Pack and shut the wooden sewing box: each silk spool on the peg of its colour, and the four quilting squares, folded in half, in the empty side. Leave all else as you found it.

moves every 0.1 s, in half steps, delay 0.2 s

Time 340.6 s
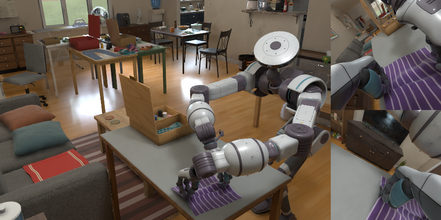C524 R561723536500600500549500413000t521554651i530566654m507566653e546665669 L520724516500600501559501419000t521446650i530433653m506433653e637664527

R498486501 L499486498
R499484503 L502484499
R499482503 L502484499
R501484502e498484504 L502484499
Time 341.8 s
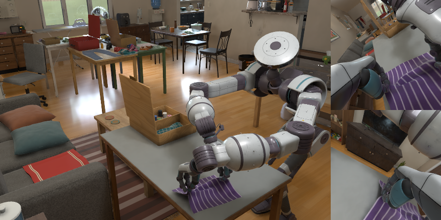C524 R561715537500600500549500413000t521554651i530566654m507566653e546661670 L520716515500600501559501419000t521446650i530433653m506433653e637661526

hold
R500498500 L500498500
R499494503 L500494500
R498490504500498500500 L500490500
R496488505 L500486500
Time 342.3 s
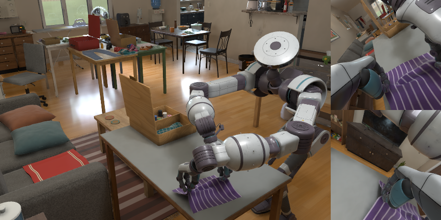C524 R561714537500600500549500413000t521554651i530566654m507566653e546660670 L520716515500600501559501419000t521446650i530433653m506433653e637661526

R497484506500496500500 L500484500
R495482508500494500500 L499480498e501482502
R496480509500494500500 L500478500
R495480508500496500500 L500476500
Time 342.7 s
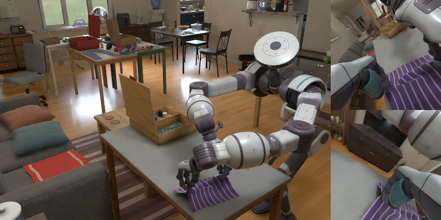C524 R560712538500600500551500414000t521554651i530566654m507566653e545660671 L520713515500600501559501419000t521446650i530433653m506433653e637660526

R496478509500496500500 L501480502499500498500
R494480510500494500500 L498478501
R493478516500494500500 L497478506
R492478518500496500500 L496476509
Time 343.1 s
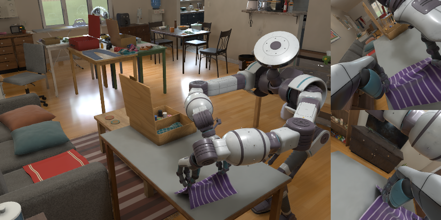C524 R560707540500600499554499416000t521554651i530566654m507566653e545658672 L520709515500600500559500419000t521446650i530433653m506433653e637657526

R493476520502496499500e493482516 L495474512
R493478520502494499500 L496476514
R494478517 L498480513
R495484515500496500500 L499484510
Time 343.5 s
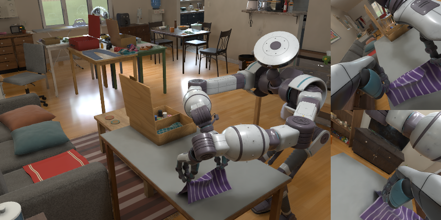C524 R558703544500600500557500418000t521554651i530566654m507565652e543656674 L519704517500600500559500419000t521446650i530433653m506433653e636655527

R497488511t500493503i499502501m499502502 L497488506
R498492508t500497503i499498501m499499502 L498492504
hold
Rt501502499i500497499m500499499
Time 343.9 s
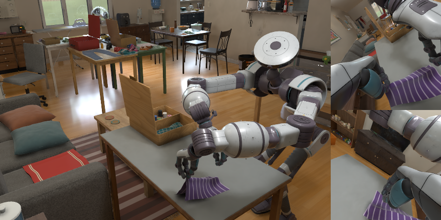C524 R557700546500600500559500419000t521551652i530567654m506566654e542655677 L519701519500600500559500419000t521446650i530433653m506433653e636653527

Rt502511496i500492497m500496498 L500500500
Rt502511497
Rt501503500i500497500m500499501
hold
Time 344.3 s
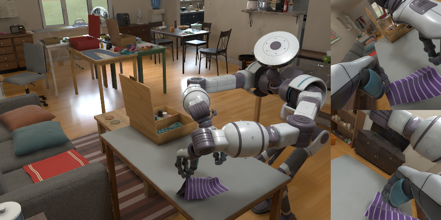C524 R557699547500600500559500419000t521552652i530565654m506563653e542654677 L519701519500600500559500419000t521446650i530433653m506433653e636653527

hold
Rt501502500i500498499m500501500
hold
hold
hold
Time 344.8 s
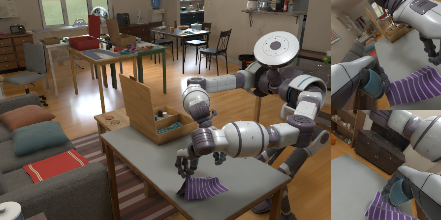C524 R557699547500600500559500419000t521551653i530565655m506563654e542654677 L519701519500600500559500419000t521445650i530433653m506433653e636653527

Rt501502499
hold
Rm500499500
Rt501503499
Ri499497499
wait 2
Rt501502499i500498499
hold
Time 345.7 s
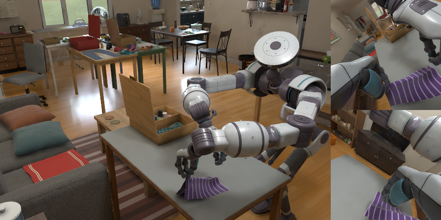C524 R557699547500600500559500419000t521551653i530565655m506564654e542654677 L519701519500600500559500419000t521445650i530433653m506433653e636653527

hold
Rt501503499i500497499
Rt501504499
R498502501499500498500
R494504501496500498500
R490506503495500496500t501500500i500500499m500502500
R486510504492500495500t500499500i500501500
R482512506491500493500t500494500i500506500m500507500
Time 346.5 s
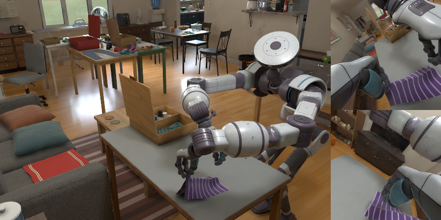C524 R556700547501600498559498419000t521551653i530565655m506564654e542655678 L519701519500600500559500419000t521446650i530433653m506433653e636653527

R480514505489500493500t500497500i500502500m500503500
R478514506488500491500t501495500i500504500m500505500
R480516505488500491500t501498500i500501500m500502500
R481516507489500493500t501495500i500505500m500505500
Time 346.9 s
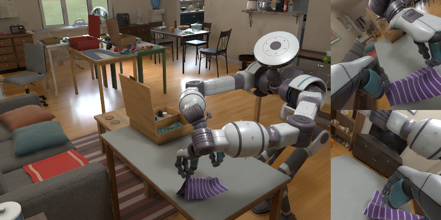C524 R553702547506599492559490420001t521547653i530569655m506569654e540661681 L519701519500600500559500419000t521446650i530433653m506433653e636653527

R481516507489500493500t500498500i500502500m500502500
R480516505488500491500t500495500i500505500m500505500
R480516505488500491500t500498500i500502500m500502500
R480516505489500493500t500495500i500505500m500505500
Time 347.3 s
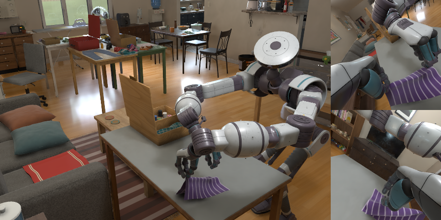C524 R549705548512598484558480421009t521543653i530573655m506573654e539668685 L519701519500600500559500419000t521445650i530433653m506433653e636653527

R481516504489500493500t500498500i500502500m500502500e499530514
R483518503489500490500t500495500i500505500m500505500e501530513
R485520502489500490500t500498500i500502500m500502500
R487520501488500491500t500495500i500505500m500505500
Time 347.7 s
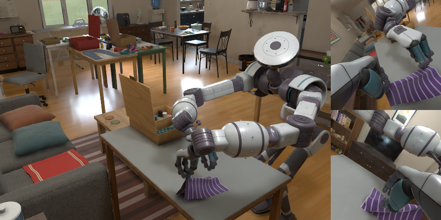C524 R545709549518595475556469423018t521539653i530577655m506577654e539677689 L519701519500600500559500419000t521445650i530433653m506433653e636653527

R490520499489500493500t500498500i500502500m500502500
R492522498489500493500t500495500i500504500m500505500
R494522497488500491500t500498500i500502500m500502500
R495524496488500491500t500495500i500505500m500504500
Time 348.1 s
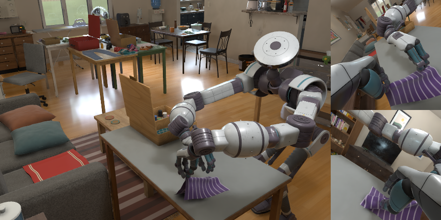C524 R543713548524591467554460426026t521535653i530581655m505582654e540685691 L519701519500600500559500419000t521445650i530433653m506433653e636653527

R495522496489500493500t500498500i500502500m500501500
R499522494492500495500t500495500i500504500m500504500
R502520492495500496500t501493500i500506500m500507500
R506518490t501490500i500510500m500510500
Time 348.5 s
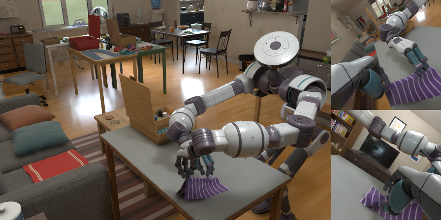C524 R542717547529587461552451430034t521531653i530585655m505585654e542693691 L519701519500600500559500419000t521445650i530433653m506433653e636653527

R505516492t500491500i500509500m500509500
R504510495
R502506499
hold
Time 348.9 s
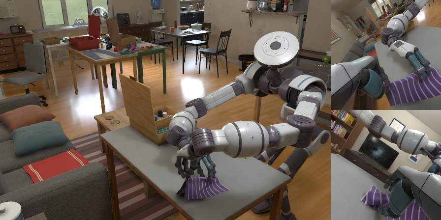C524 R544720546530587460551450430055t521521653i530596655m505596654e544695689 L519701519500600500559500419000t521445650i530433653m506433653e636653527

R500502500
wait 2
R499500498
R498502497
R496502493
R497502490e501492490
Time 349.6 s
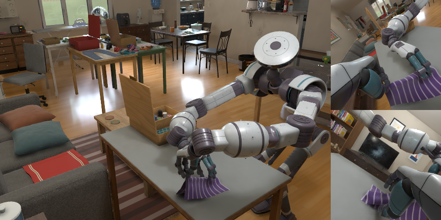C524 R544720545530587460551450430056t521520653i530596655m505596654e544695689 L519701519500600500559500419000t521445650i530433653m506433653e636653527

R496504486
R495504484
R495504484
R495504484
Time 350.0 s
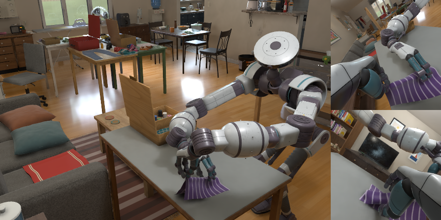C524 R543721544530587460551450430056t521520653i530596655m505596654e544694687 L519701519500600500559500419000t521445650i530433653m506433653e636653527

R494504482
R499504482
R501502483
R503500485
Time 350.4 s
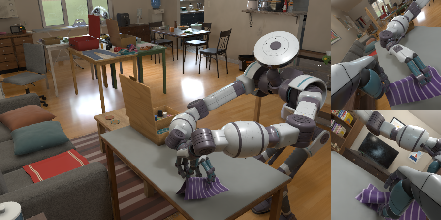C524 R542722540530587460551450430056t521520653i530596655m505596654e546694683 L519701519500600500559500419000t521445650i530433653m506433653e636653527

R505500488
R507500489
R507500491
R505500492
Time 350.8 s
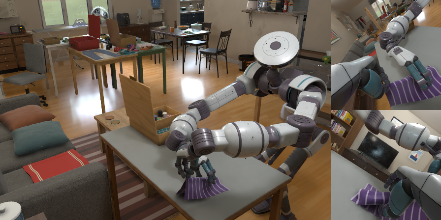C524 R542722537530587460551450430056t521520653i530596655m505596654e547694679 L519701519500600500559500419000t521445650i530433653m506433653e636653527

R501500495
R502500496
hold
hold
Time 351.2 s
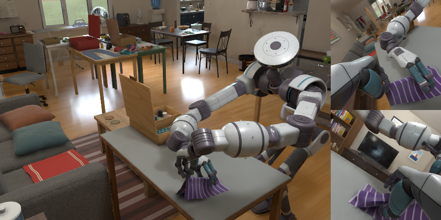C524 R543722535530587460551450430056t521520653i530596655m505596654e548694678 L519701519500600500559500419000t521445650i530433653m506433653e636653527

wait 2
R501500502
R504496502
R504494502
R506492503
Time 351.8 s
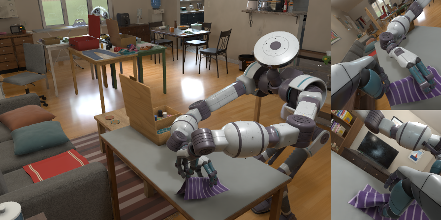C524 R544722535530587460551450430056t521520653i530596655m505596654e548694678 L519701519500600500559500419000t521445650i530433653m506433653e636653527

R508494505
R509496507
R510496508e493498516
R513496511e491498519
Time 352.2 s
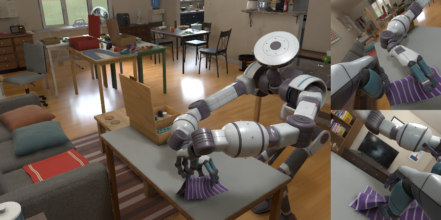C524 R545721536529587460551450430056t521520653i530596655m505596654e547694680 L519701519500600500559500419000t521446650i530433653m506433653e636653527

R515498510e492500518
R516502511
R515500510
R515500510
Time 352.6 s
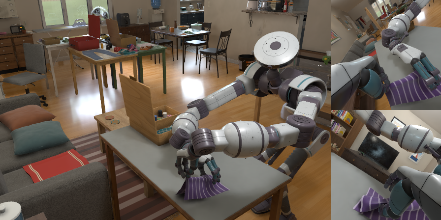C524 R548720538529587460551450430056t521520653i530596655m505596654e545694683 L519701519500600500559500419000t521445650i530433653m506433653e636653527

R515500510
R513500511
R510500508
R506500506
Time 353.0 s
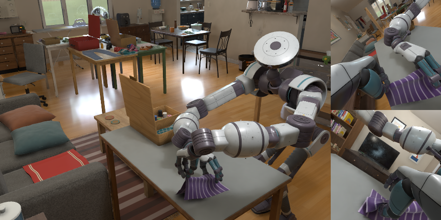C524 R551720540529587460551450430056t521520653i530596655m505596654e545695686 L519701519500600500559500419000t521446650i530433653m506433653e636653527

R504500502
hold
hold
hold
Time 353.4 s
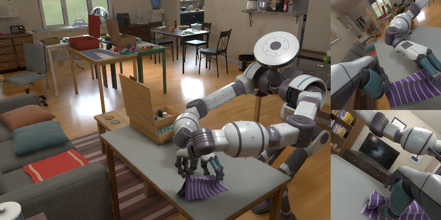C524 R552720541530587460551450430056t521520653i530596655m505596654e544695688 L519701519500600500559500419000t521446650i530433653m506433653e636653527

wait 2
R502500499501500502500
R502500499504500502500
R503502498509500507500
R503504498512500509500
R506504494515500510500
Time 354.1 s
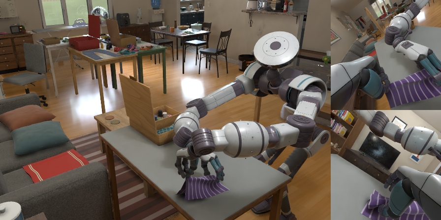C524 R552721541528588462552453429056t521520653i530596655m505596654e544693687 L519701519500600500559500419000t521446650i530433653m506433653e636653527

R504504495517500513500e494452482
R506504494517500513500
R504502495518500515500
R506506494519500512500
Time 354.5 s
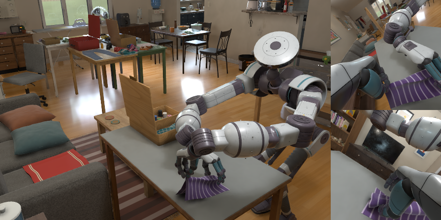C524 R553722541520594472556466424056t521520653i530596655m505596654e543685683 L519701519500600500559500419000t521446650i530433653m506433653e636653527

R504502495517500513500t500502500i499498500m500498500
R502504499i499499500m500499500
R501502502505500504500t501508500i500496500m500498500
R499502503t500502500m500498500
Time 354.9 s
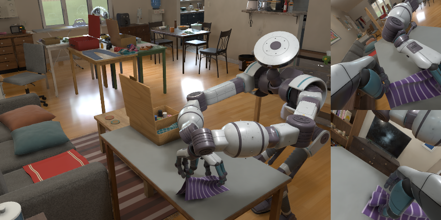C524 R553723540513598483558478421055t521521653i530595655m505596654e543679679 L519701519500600500559500419000t521446650i530433653m506433653e636653527

R498500504t500504500i500495500m500495500
Rt500503500i500495500
R498502504i500495500m500495500
Rt500503500i500495500m500495500
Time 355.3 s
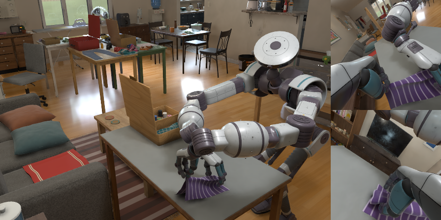C524 R553723541512598484558480421046t521525653i530591655m505592654e543678679 L519701519500600500559500419000t521446650i530433653m506433653e636653527

R498502504t500503500i500495500m500495500
R498500504t500503500i500495500m500495500
R498502504t500504500i500495500m500495500
R498502504i500495500m500495500
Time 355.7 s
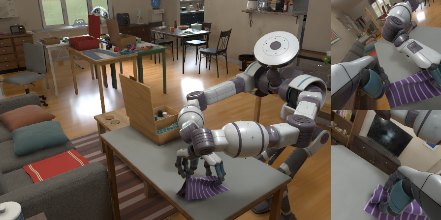C524 R553723542512598484558480421036t522529653i530585655m505586654e543678679 L519701519500600500559500419000t521446650i530433653m506433653e636653527

R498502504t500505500i500495500m500495500
R498500504i500496500m500495500
R498502504t500505500i500495500m500495500
R498502504i500496500m500495500
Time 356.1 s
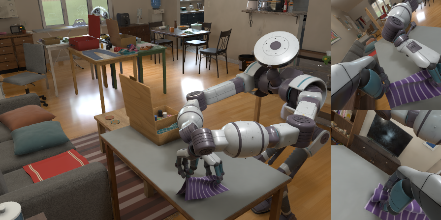C524 R552724542512598484558480421026t522533653i530579655m505580654e543679680 L519701519500600500559500419000t521446650i530433653m506433653e636653527

R498502504t500505500i500495500m500495500
R498500504i500496500m500495500
R498502504t499504500i500495500m500495500
R498502504t499504500i500494500m500495500
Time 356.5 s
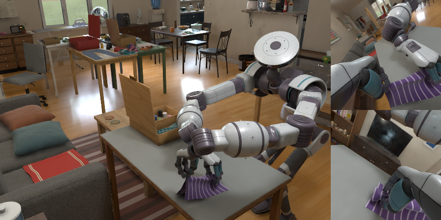C524 R552724543512598484558480421015t522538653i530573655m506574654e543679681 L519701519500600500559500419000t521445650i530433653m506433653e636653527

Rt500504500i500494500m500495500
Rt500504500i500494500m500495500
R500500500t500505500i500494499m500495500
Ri500494499m500495500
